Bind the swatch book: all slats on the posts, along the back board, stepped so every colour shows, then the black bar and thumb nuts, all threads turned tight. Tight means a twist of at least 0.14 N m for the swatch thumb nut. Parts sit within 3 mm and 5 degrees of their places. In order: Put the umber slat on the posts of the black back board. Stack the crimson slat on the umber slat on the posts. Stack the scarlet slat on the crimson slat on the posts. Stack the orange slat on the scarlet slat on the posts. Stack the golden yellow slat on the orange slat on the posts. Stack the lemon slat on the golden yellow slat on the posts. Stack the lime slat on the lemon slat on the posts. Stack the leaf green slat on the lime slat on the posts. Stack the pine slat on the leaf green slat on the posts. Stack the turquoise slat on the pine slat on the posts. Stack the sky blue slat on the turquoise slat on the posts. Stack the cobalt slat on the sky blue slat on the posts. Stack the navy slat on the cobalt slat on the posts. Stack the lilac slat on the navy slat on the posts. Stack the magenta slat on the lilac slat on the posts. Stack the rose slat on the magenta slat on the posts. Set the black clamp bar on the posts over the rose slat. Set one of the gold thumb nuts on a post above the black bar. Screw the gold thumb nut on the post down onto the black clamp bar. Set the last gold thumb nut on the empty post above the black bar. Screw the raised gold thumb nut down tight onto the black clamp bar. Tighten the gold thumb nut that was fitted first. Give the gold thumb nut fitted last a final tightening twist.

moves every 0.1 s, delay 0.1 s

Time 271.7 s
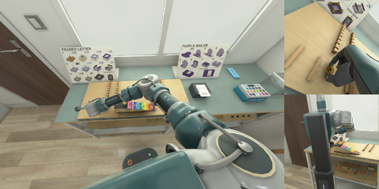C556 R429662331499600500494500600011t515528624i515565625m506544573r490541565l479539559e509586319 E482556

Ri501488497m500500497r500500497l501501497
Rm500500497r500500497
Rm500500497r500500497l500500498
Rt501512497m500500497r500500497l500500498
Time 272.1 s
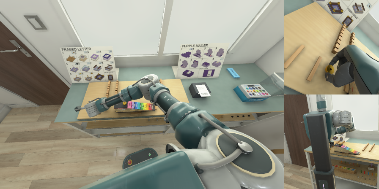C556 R429662331499600500494500600010t515529624i515564625m507544569r490540561l479540555e509586319 E482556

R500495499
R501488499m500500497r500501497l500501498
R502475499e503485508
R505460499m500500497e507477512
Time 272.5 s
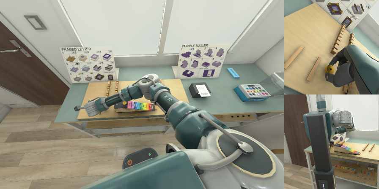C556 R430660331499600500494500600010t515529624i515564625m507544566r490541558l479540553e510585320 E482556

R510448499500500499500m500501498r499501499l500501499e511474514
R515445498e517472515
R525454498
R539470498r500502499
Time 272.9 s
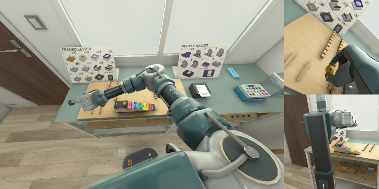C556 R433640331499600500494500600010t515529624i515564625m507545563r490542556l478541551e514575326 E482556

R548486498
R549498497e544494507
R536504497e532497503
R516503498
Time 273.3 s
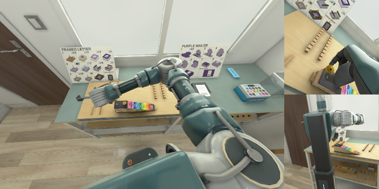C556 R452632330499600500494500600010t515529624i515564625m507545563r490543556l478541551e531570330 E482556

hold
hold
hold
R499502498
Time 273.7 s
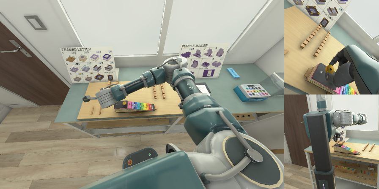C556 R456633330499600500494500600010t515529624i515564625m507545563r490543556l478541551e535570330 E482556

R498505498
R496508497
R496509496
R497508497
